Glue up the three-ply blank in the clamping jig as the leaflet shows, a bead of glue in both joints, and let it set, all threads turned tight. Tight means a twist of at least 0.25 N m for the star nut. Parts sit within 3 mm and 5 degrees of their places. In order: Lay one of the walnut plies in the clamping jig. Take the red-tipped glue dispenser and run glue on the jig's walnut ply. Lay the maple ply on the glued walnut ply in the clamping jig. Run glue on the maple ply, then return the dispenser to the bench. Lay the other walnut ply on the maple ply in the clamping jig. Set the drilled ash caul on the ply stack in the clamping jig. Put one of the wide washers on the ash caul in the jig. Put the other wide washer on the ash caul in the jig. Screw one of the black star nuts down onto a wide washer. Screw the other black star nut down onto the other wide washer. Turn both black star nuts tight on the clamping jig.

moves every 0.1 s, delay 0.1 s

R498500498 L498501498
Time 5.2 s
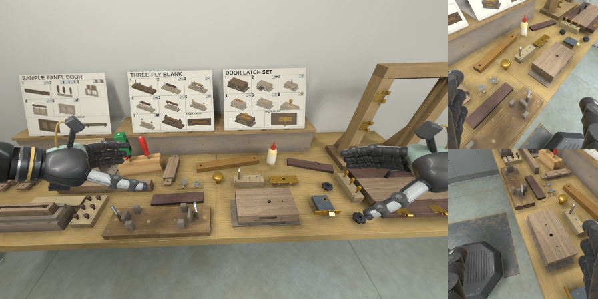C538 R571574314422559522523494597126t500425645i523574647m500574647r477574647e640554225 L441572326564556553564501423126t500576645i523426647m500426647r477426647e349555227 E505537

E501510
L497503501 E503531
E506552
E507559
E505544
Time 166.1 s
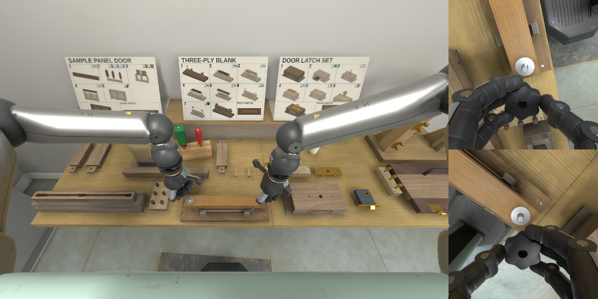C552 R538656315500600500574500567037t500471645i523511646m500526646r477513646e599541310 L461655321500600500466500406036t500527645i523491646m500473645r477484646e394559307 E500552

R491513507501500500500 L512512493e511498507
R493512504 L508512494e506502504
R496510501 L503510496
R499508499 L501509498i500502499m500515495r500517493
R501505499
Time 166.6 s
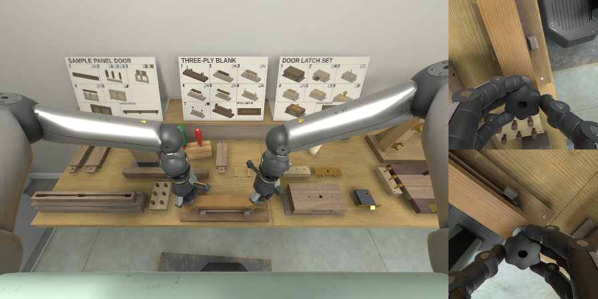C552 R534662319500600501574499567037t500471645i523511646m500526646r477513646e593546313 L465661318500600500466500406036t500527645i523491646m500473645r477484646e400559310 E500552

L500502499
hold
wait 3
R500500499
R500500498
hold
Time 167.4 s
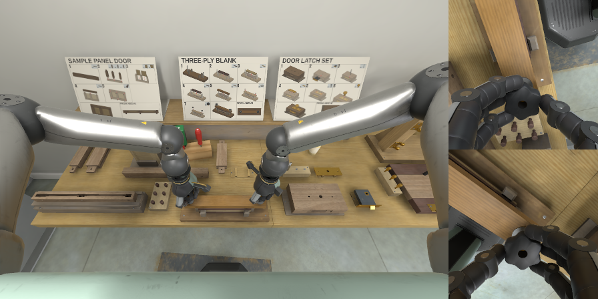C552 R535663319500600501574499567037t500471645i523511646m500526646r477513646e593546313 L465662318500600500466500406036t500527645i523491646m500473645r477484646e400560310 E500552

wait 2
R500501499 L500502499
R500503499 L499504500501500499500
R501505498 L499505500
R501505498e503504499 L498504500
R501505498e505509498 L499504499
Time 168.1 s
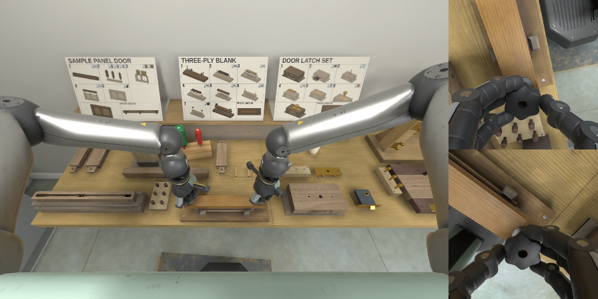C552 R535664318500600501574499567037t500471645i523511646m500526646r477513646e593547314 L465663319501600500466501406036t500527645i523491646m500473645r477484646e399561310 E500552

R500505499e505510498 L500505499
R500505499e503506499 L500505499
R500504499e501503500 L500504499
R499504499t500517495m500489497e499501501 L500505499
R500506499t500516495 L499506499
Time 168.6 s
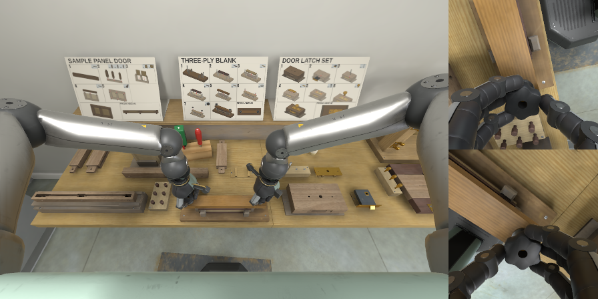C552 R535666318500600501574499567037t500471645i523511646m500526646r477513646e595552313 L465665318501600500466501406036t500527645i523491646m500473645r477484646e399562310 E500552

R500500499t500518494i500493497m500488496r500491497 L499500499
R500499499
hold
hold
hold
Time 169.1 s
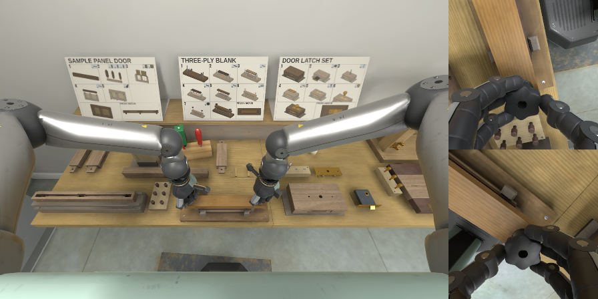C552 R535666318500600501574499567037t500472645i523511646m500526646r477513647e595552313 L465665318501600500466500406036t500527645i523491646m500473645r477483646e399562309 E500552

hold
R499500499t500522493i500491497m500486496r500489496
R499501499500499499500t500523492i500490496r500488495
R499502499t500520493i500491496r500489496
R500504499t500515496i500494498m500489497r500492497
R500505499t500518494i500493497m500488496r500491496
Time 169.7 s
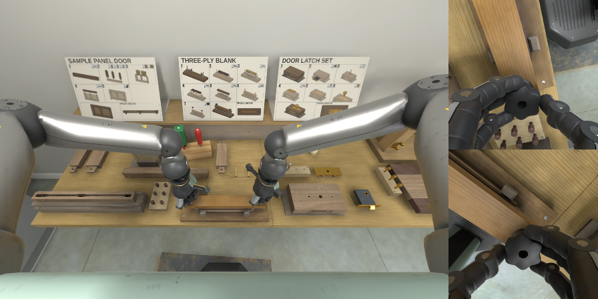C552 R535666318500600501574499567037t500472644i523511645m500526646r477513647e594552313 L465665319501600500466501406036t500526645i523491646m500472645r477483646e399562310 E500552

R500500499t500521493i500491497m500486496r500489496
hold
Ri500490496
hold
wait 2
R499501499500512500500t500516496i500493498m500488497r500491497 L500501499500512500500t500479492i500500501m500514496r500516493
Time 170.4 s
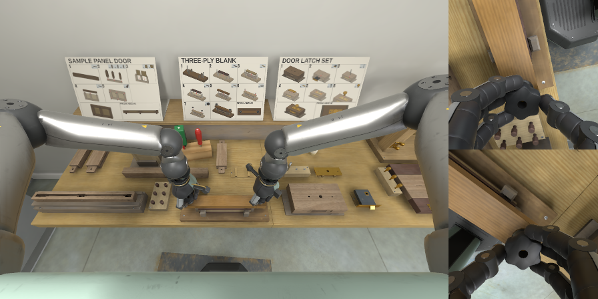C552 R535666318500600501574499567037t500472644i523511646m500526646r477513647e594552313 L465665319501600500466501406036t500526645i523491646m500472645r477483646e399562310 E500552

R499502498500525500500t500512497i500495499m500491498r500493498 L500502499500525500500t500482494i500498501m500512497r500514495
R500502498501539500500t500511498i500496499r500494498 L501503500500539500500t500484495i500497501m500511497r500513495
R500503498501550500500t500512497i500495498r500493497 L501503500500550501500t500486496m500510498r500512496e507489505
R499503499500555501500m500490497 L501503500501554501500t500487496i500497501m500509498
R499503499500552501500 L501503501501552500500
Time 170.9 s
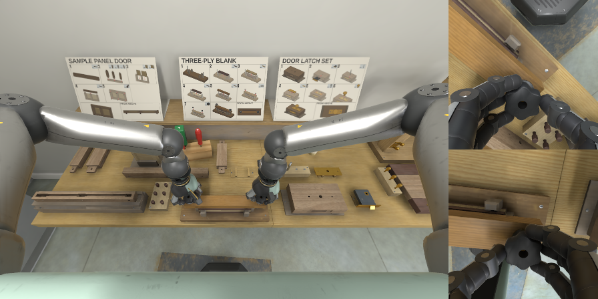C552 R535666319501600501600499509037t500472645i523511646m500527646r477514647e596556313 L465665319500600499416500446037t500527645i523489646m500473645r477483646e401560311 E500552

R499503498500533500500 L501503501500533500500t500487496r500511496e504490503
R499503498500512500500 L502503501500512500500t500486496i500499500
hold
Lt500483495i500501500m500509498r500511496
R500503499t500510497i500496498m500493498r500495498 L501502501500500499500t500486497i500501500m500507499r500509497
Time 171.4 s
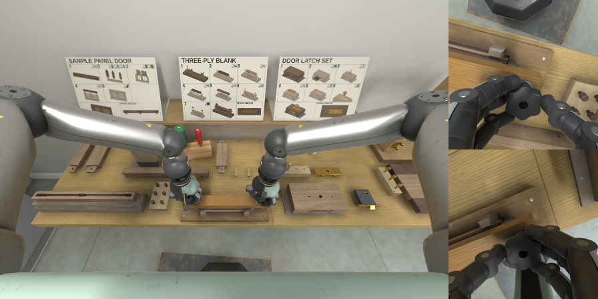C552 R535666319501600501595499470037t500472645i523511646m500527646r477514646e597559312 L465665319500600500401500483037t500528645i523488646m500473645r477484646e403557312 E500552

R502503503499500501500t500503499i500499499m500497499r500498499 L502502504t500495499m500502500r500503499
R505503507t500499500i500501500m500501500r500501500 L504503509t500501500i500499500m500499500r500499500
R513503509e508494496 L509503515
R521504510i500502501m500501500e515491493 L516503520t500500499i500498500m500499500r500498500
R527504505t500502499m500502500r500500499 L524503518t500498499i500498500m500498500r500498500
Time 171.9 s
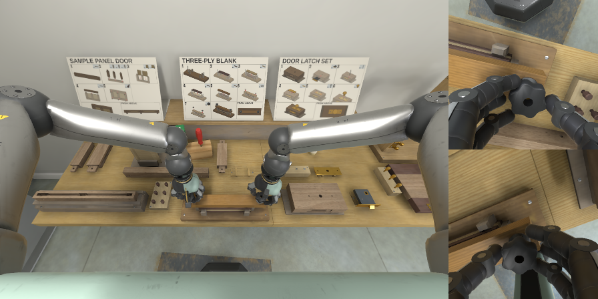C552 R538666322500600500595500470044t500466645i523512645m500527645r477517647e600559312 L467666322500600499401500483044t500535646i523486647m500473645r477484646e405557314 E500552

R531505495499500500500t500502499i500504500m500504500r500502499 L531503510t500496499i500498499m500496500r500496500
R527504481t500500499i500509500m500507500r500508500 L533502493t500497499i500492500m500493500r500491500
R518501470t500497500i500516501m500510501r500515501 L529500479t500499499i500485500m500489501r500484501
R504501464t500493500i500521501m500512501r500519501 L516499471501499499500t500505499i500480500m500487501r500483501
R489501467t500489500i500518500m500510501r500516500 L502499468t500510500i500482500r500487501
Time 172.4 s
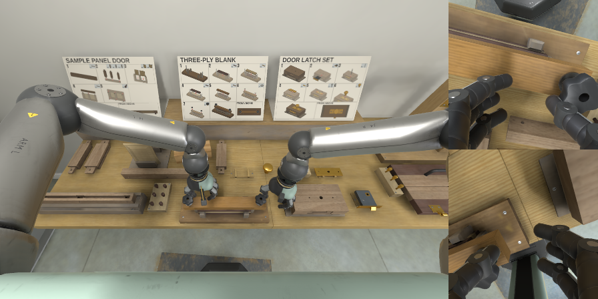C553 R549667315499600500595501468053t500465645i523524646m500536646r477526647e609557301 L478667321500600499401500484054t500535645i523476647m500464646r477472646e414559314 E500552

R476501479t500485500m500505500 L487500476t500512500m500495500r500492500
R470502497t500483500m500501500 L477503488t500511500m500499500
R474502514t500484500m500499500 L474504503m500501500e482493494
R484502524t500486499i500501500m500498500 L478504513t500507500m500502500
R498502526t500491499m500497500 L488502520m500503500
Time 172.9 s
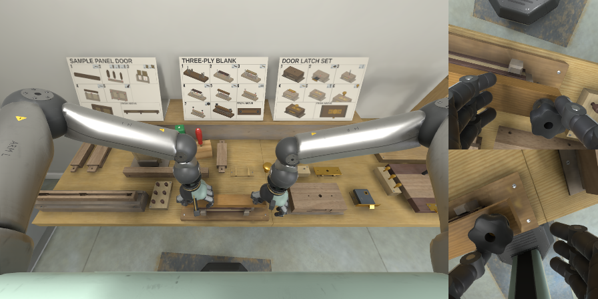C552 R540667313500600499595500470073t500452645i523538646m500542647r477539647e605560309 L472667316501600500401501483072t500547644i523462647m500457646r477461647e411560316 E500552

R509501521t500501500m500497500 L499500522t500501500m500503500
R518500512t500507501 L510499518t500499500
R522500503t500510501 L518499512t500496500m500502500
R521501493t500509500 L524500503t500494501
R519502483t500511500 L526500493t500489501
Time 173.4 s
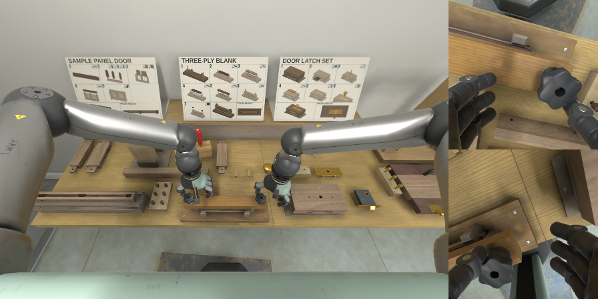C552 R546668321499600500595501469073t500449645i523539646m500539647r477539647e607558306 L473667326500600500401500483077t500556644i523461647m500460646r477461647e411559315 E500552

R512502472t500513500e512496492 L524500480t500484501
R502502464t500514500 L519500468t500481501
R489502462t500513500 L509500458t500479501e500502500
R477501462t500508500 L492501453t500485500e491502497
R467501480t500497501 L475501475t500498500e480499494
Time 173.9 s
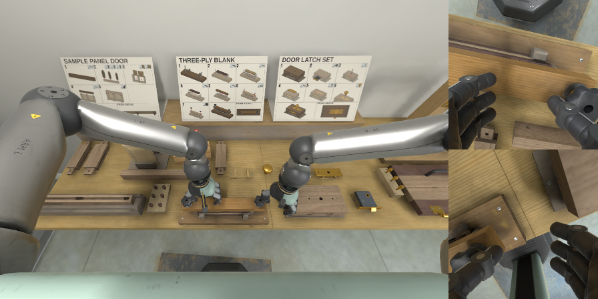C553 R547668309499600499594501466052t500470643i523539646m500539647r477539647e609558299 L478667315500600500401500486057t500536645i523461647m500461646r477461647e413560313 E500552

R468502508t500492501 L469503498t500504500e479495493
R481503526t500491501 L475505517t500507500e483494494
R497503532t500490501 L488504525
R514503528t500492501 L503502527t500504500
R523503515t500497500 L515500522
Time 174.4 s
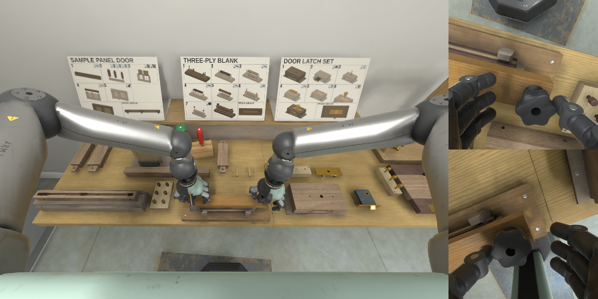C552 R540668318500600499595500470064t500458645i523539646m500539647r477539647e604559309 L470668321501600500402501482065t500543645i523461647m500461646r477461647e409559314 E500552

R526501501 L523498511
R524500489 L527498501t500494500
R517500479t500504500 L526499488t500491500
R510501471t500507500 L523499476t500488500
R498501465t500509500 L512500465t500490500
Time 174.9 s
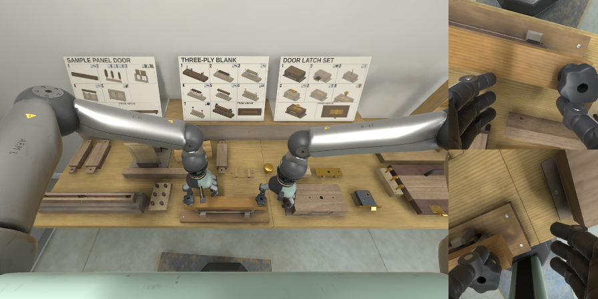C553 R550668317500600501594500467070t500452645i523539646m500539647r477539647e610558301 L478667325501600501401501484066t500545645i523461647m500461646r477461647e415559314 E500552

R484500463t500507500 L498500462t500496500e500499500
R470501475e479501515 L483500473t500501500e488497497
R467501498t500493500 L475502489t500503500
R474502517t500492500 L474504505t500504500
R485503526t500490500 L480504515
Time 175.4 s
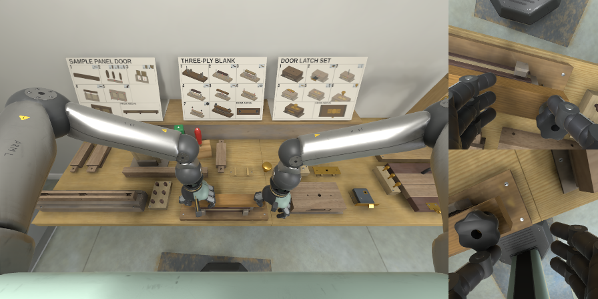C552 R541668311500600499595500470057t500465644i523539646m500539647r477539647e605559309 L474667316501600500401501483058t500537644i523461647m500461646r477461647e411560317 E500552

R501502529t500491500 L491502524t500504501
R513502524t500496500 L503501526
R521501513 L516499520
R525501501t500502501 L524499512t500495500
R522501489t500504501 L527499501t500491500
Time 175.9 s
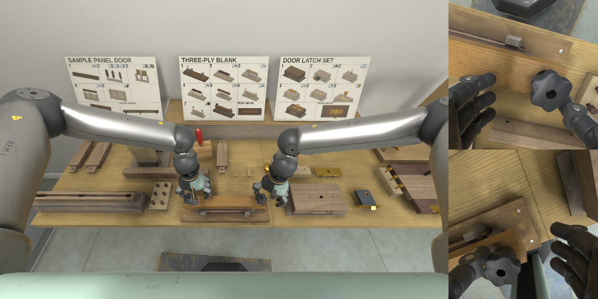C553 R544668320499600499595500470070t500452644i523539646m500539647r477539647e605558307 L472667325500600500402500482071t500549645i523461647m500461646r477461647e409559313 E500552

R518501479t500507501 L528499488t500488500e521499507
R509501470t500510500 L524499475t500485499e516500505
R499501463t500512500 L514499464t500487499e507502502
R484501463t500510500 L496500464e497500499
R469501473 L483500474t500501500e487499496
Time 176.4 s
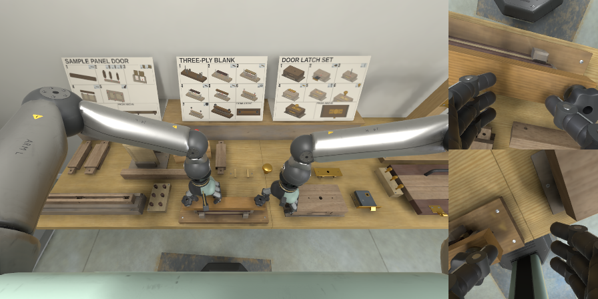C553 R548669311499600499594501466057t500464645i523539646m500539647r477539647e609558300 L479667317500600500401500484056t500534644i523461647m500461646r477461647e414560314 E500552

R467501500t500496500 L474502491t500505501
R474503517t500494500 L474504506t500506501
R488503527t500492500 L483504517
R502502530t500492500 L492502525t500505500
R515502523t500496500 L505500526t500502500
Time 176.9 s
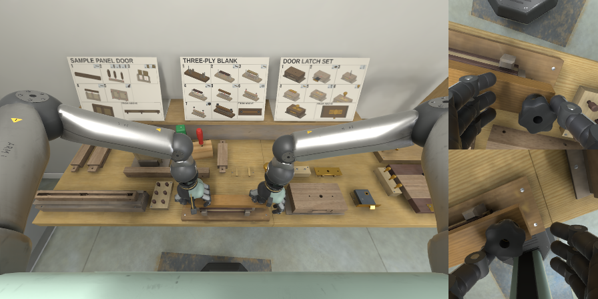C552 R540668316500600499596500470064t500457645i523539646m500539647r477539647e604560310 L470668319501600500402501482063t500542645i523461647m500461646r477461647e409560315 E500552

R522501512 L517499520t500499500
R525501500t500502500 L525498510t500496500
R524501489t500505500 L528499500t500492500
R518501478t500508500e515495490 L528499487t500487500e521498507
R511501468t500510500 L526499474t500484499
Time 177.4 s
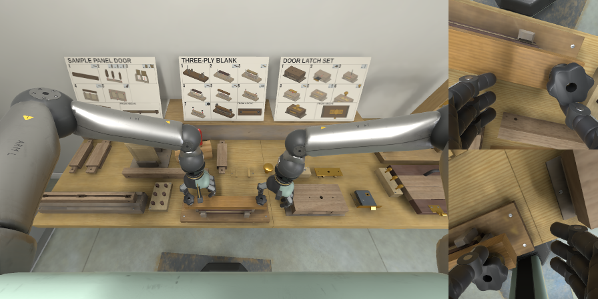C553 R549669319500600500595500468071t500450645i523539646m500539647r477539647e609558303 L476668326500600501401501484072t500551645i523461647m500461646r477461647e413560314 E500552

R503501462t500511500 L518499465t500486499
R491501459t500508500 L505499466
R470500476t500500501 L486499471t500501500
R457501496t500498500 L466502480t500505501
R462500523t500497500 L457503505
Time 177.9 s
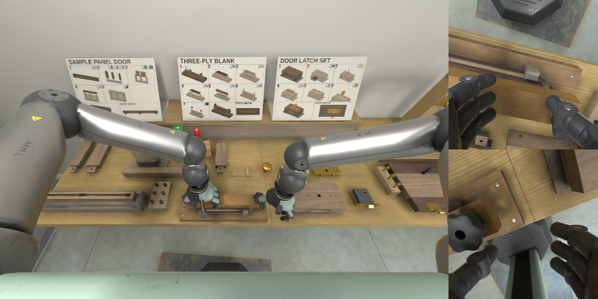C552 R542669309499600500595501469059t500462645i523539646m500539647r477539647e607560307 L476667314500600501401501483057t500536644i523461647m500461646r477461647e414562319 E500552

R476499539 L461501525e469486488
R490499527 L479499520e482488493
R499500506 L496498504
L502499496t500501500
hold
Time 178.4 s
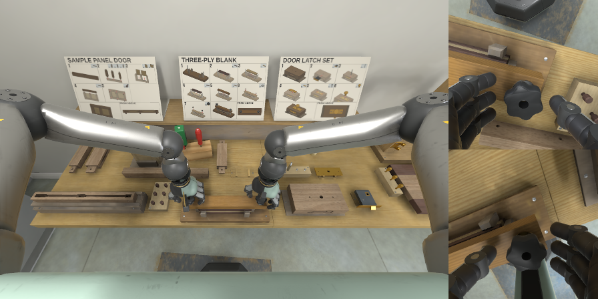C553 R535668318500600499595500470062t500460645i523539646m500539647r477539647e598560311 L465667318501600500401501483061t500540645i523461647m500461646r477461647e402558311 E500552

hold
R499501501
R499501502 L499502501
R499501502 L499502501
R500501500
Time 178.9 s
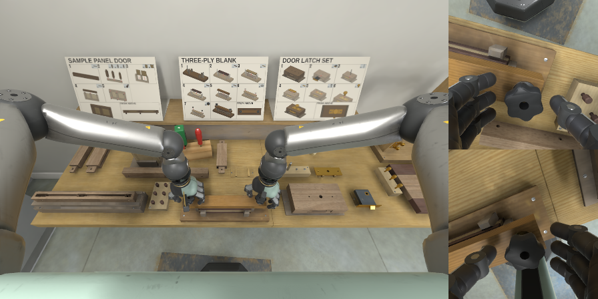C552 R535668319500600499595500470062t500460645i523539646m500539647r477539647e598560311 L465667319501600500401501483061t500540645i523461647m500461646r477461647e402558311 E500552

hold
hold
hold
R499501500500506500500t500503500i500497500m500497500r500497500 L499501500500506500500t500497500i500503500m500503500r500503500
R499501501500515500500t500506500i500494500m500494500r500494500e498497501 L499501500500514500500t500494500i500506500m500506500r500506500
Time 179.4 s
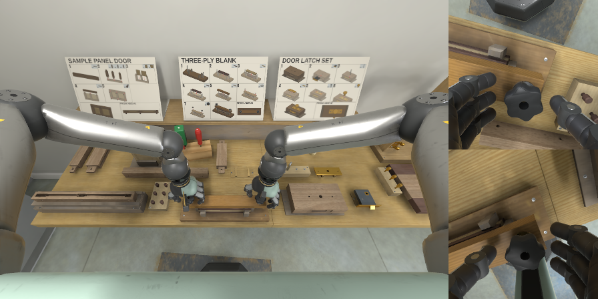C552 R534668319500600499595500469062t500460645i523539646m500539647r477539647e598560311 L464667319501600500401501484061t500540645i523461647m500461646r477461647e402558311 E500552

R499501500501533500500t500510500i500491500m500491500r500491500 L500500500500531501500t500490500i500509500m500509500r500509500
R500501499501549500500t500511500i500489500m500489500r500489500 L501500500500546501500t500489500i500511500m500511500r500511500
R501501498501556500500t500512500i500488500m500488500r500488500 L501501499500553500500t500488500i500512500m500512500r500512500e507485504
R501501499501558500500t500501500i500501500m500499500r500500499 L501501499500554500500t500497499i500501500m500501500r500501500
R499501499501558500500t500506498i500500499m500496498r500500499 L500500499500554501500t500490497i500504499m500504499r500504499
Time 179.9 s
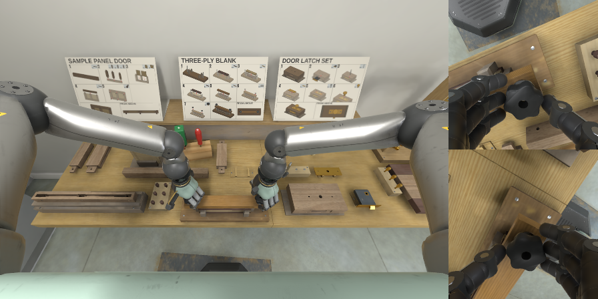C552 R534668319500600500546500411040t500472645i523525646m500530647r477525647e599563310 L464668319500600499416501554039t500529645i523475647m500472647r477474647e404555313 E500552

R499501499501558500500t500514495i500496498m500492497r500496498e502506498 L500501499500554501500t500480493i500507497m500509497r500507497e503496501
R499501499500559500500t500521492i500490497m500488496r500491497 L501501498500554500500t500475491i500511497m500514496r500512497
R500501498500558500500t500518493i500492498m500488497r500492498e501503499 L501501497500554500500t500478492m500515496r500509498e502495501
R499500497501558500500t500521492i500490498m500481496r500490498e499495502 L501500496500555500500t500478492i500509498m500520495r500507499e499499500
R499500497501558500500t500520493i500491499 L501500496500554500500t500478492i500510498m500522495r500505499e500498500
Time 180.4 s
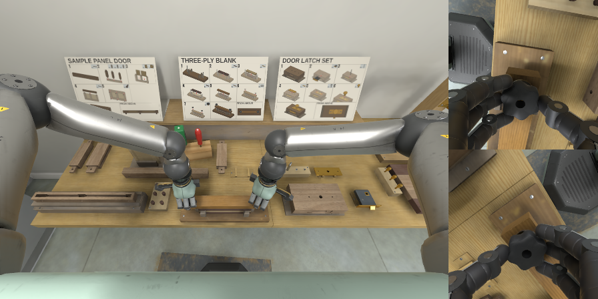C552 R535668319500600500442500419036t500476643i523522644m500530646r477519644e600568308 L465667319500600500502500600036t500524644i523479645m500470646r477483644e407552313 E500552

R498500497501559500500t500521493m500480496e500501500 L500501496500554500500e498501499
R497500498501558501500t500521492r500498500e497495502 L500501497500554500500t500477491r500503499e499500500
R497501499501558501500i500494498 L499501497500555500500m500521494
R497501499501559501500t500522491e500499500 L499501497500555500500e499499500
R497500500501558500500e497494503 L499501498500553501500
